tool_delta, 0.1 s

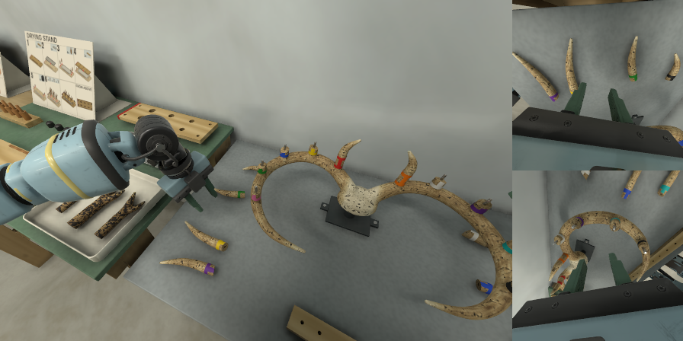R 442 275 185, -21 95 22, 14 25 -96, 41. L -131 434 317, 28 96 1, 63 -19 75, 41. Base. Head 0 46. Camera 537, 0 72 70, 100 0 0

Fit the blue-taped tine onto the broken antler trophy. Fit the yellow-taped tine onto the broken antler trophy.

R536526508501487514500 L495487511501487492500 B500500500
